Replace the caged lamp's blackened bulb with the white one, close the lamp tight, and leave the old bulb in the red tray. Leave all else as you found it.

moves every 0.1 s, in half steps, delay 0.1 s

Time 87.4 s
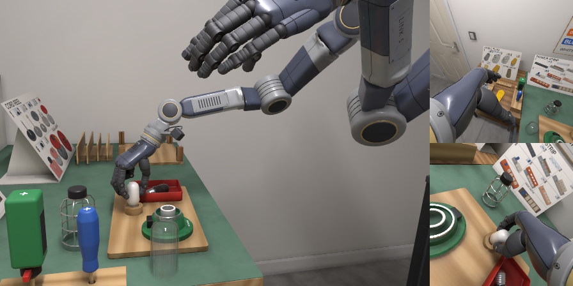C514 R452586465500600500416500446026t515526624i523567625m506566625r491540561l480539555e547521501 L505498365448578536564507577096t515512623i521394624m504394625r487393622l472396602e578519408

Rm500493498r499500497l500500498
R504488499l500501498
R502472499t501512497i499494498r500501498
R501456497500486500500t501513497l500501499
R503446497500464500500m499492497l500501499
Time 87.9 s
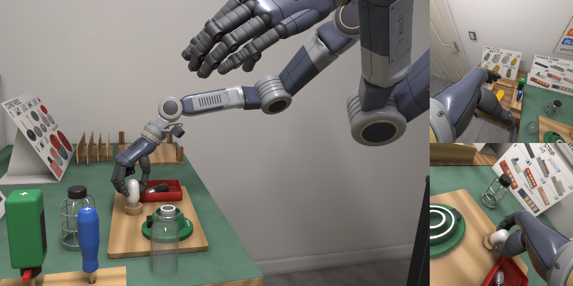C514 R452583466500600500416500446026t515526624i524566625m506566625r490540558l479540552e547520502 L505498365448578536564507577096t515512623i521394624m504394625r487393622l472396602e578519408

R504440499500444500500r499501499
R505440496499432498500t501515496i499494499l500501499
R513446487499426498500m500492497r499501499
R526458476500424500500r500502499
R538474464498424501500e461466477
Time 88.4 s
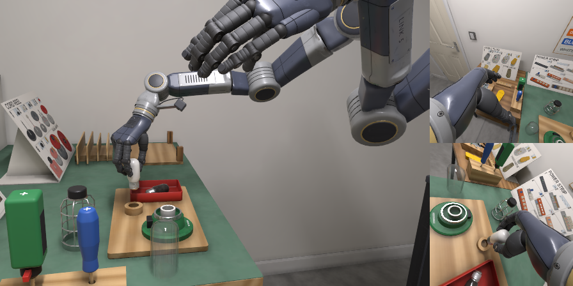C514 R453568465500600500455500411025t515526624i524566625m506566625r490542556l478542551e537511502 L505498365448578536564507577096t515512623i521394624m504394625r487393622l472396602e578519408

R552488453498426501500e466476474
R560496448500426500500
R564500445502426499500
R562502445501426497500
R560502446499428498500
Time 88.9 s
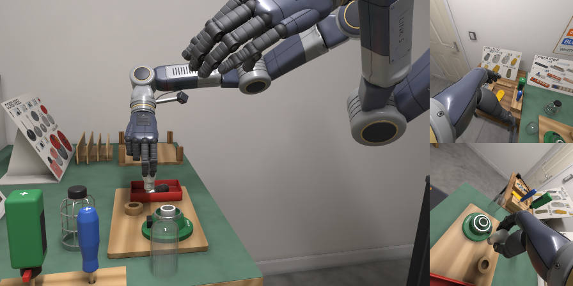C514 R466565452499600500524500403025t515526624i524566625m506566625r490543556l478542551e530506496 L505498365448578536564507577096t515512623i521394624m504394625r487393622l472396602e578519408

R552500453500438500500
R541500465500454500500
R527498480500472500500e485492482
R512498492500488500500e490490491
R504498499
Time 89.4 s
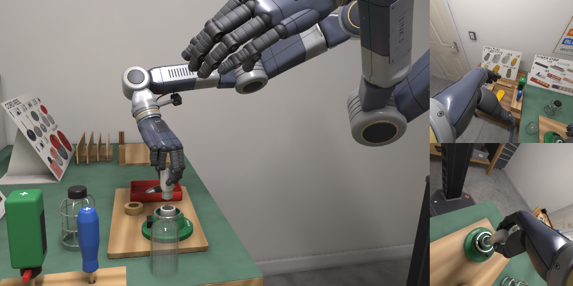C514 R478566442499600500569500428025t515526624i524566625m506566625r490543556l478542551e526505488 L505498365448578536564507577096t515512623i521394624m504394625r487393622l472396602e578519408

hold
hold
R503510497
R503522497
R504524499502500499500
